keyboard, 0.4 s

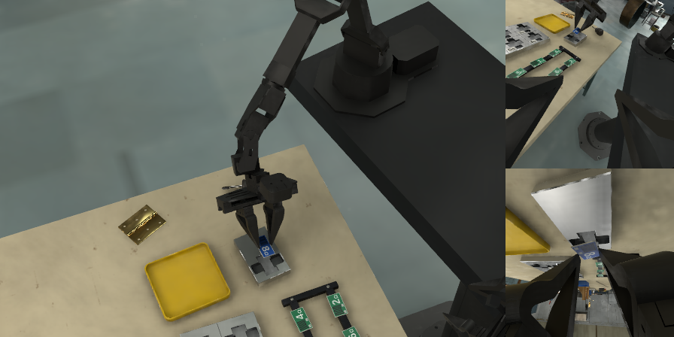R -24 1233 793, 13 79 -61, 89 18 42, 24. L 292 1122 594, -60 53 60, 69 -2 72, 66. Camera 1291, -3 79 62, 100 4 0

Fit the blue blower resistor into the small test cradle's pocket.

R> a5 f4 s7 j1 x10
